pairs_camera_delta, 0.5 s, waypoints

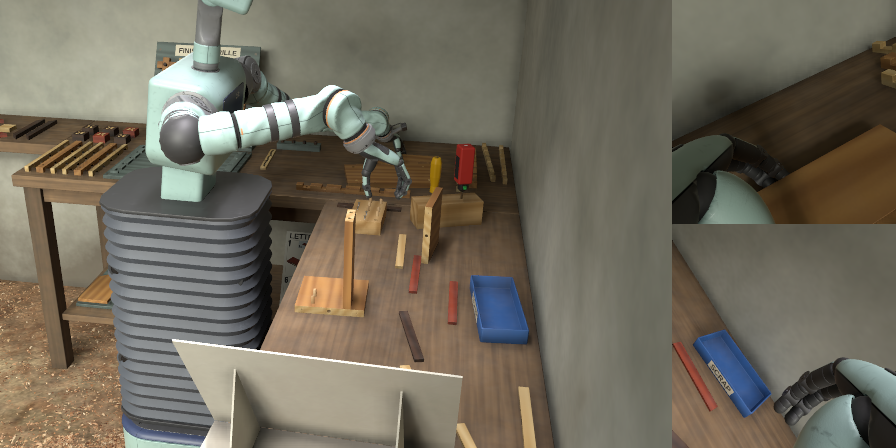R 95 -62 1531, -2 91 41, 99 -3 11, 45, tips 13 10 104, 18 68 106, 4 68 105. L 230 -228 2653, 41 86 31, -15 40 -90, 60, tips 13 -2 105, 18 -74 105, 4 -74 105. Base. Camera 893, 2 -91 -41

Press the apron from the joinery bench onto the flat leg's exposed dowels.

R: grip=-1 index index_x=+0 index_y=+0 index_z=+0 middle middle_x=+0 middle_y=+0 middle_z=+0 | L: position x=+1 y=-9 z=-4 rotation rx=-0.1 ry=+0.0 rz=+0.0 grip=-15 thumb thumb_x=+1 thumb_y=-21 thumb_z=+0 index index_x=+0 index_y=+13 index_z=-1 middle middle_x=+0 middle_y=+7 middle_z=-1 | base forward=+0 left=+0 turn_left=+0.0
